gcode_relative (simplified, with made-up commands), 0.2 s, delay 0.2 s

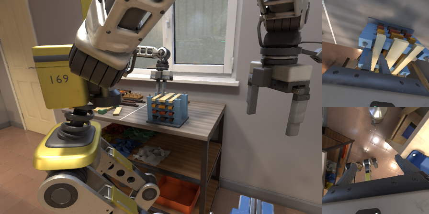R 398 -284 231, 0 0 -100, 0 -100 0, 110. L 280 333 141, -16 -20 -97, 78 -63 0, 18. Base. Camera 86 -614 402, 19 93 -33, 98 -21 -4

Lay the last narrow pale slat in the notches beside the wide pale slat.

T2 G91 G1 X0.0 Y0.0 Z0.0 A0.0 B0.0 C0.0 S31.3
